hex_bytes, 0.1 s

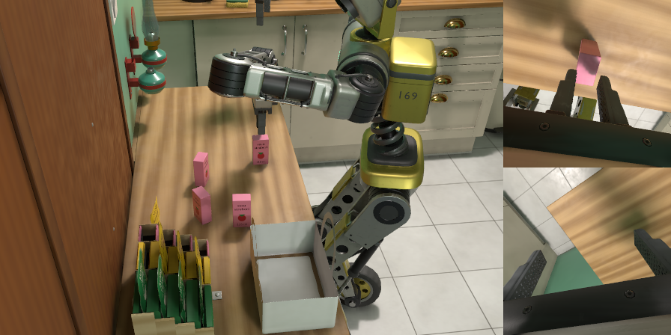R 36 641 1714, 0 100 0, -21 0 -98, 110. L 24 827 1330, 0 100 0, -10 0 100, 27. Base. Camera 949, 0 59 81, 100 0 0

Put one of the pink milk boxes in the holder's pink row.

8008008008008008000007FD8058048068097FF906800800800
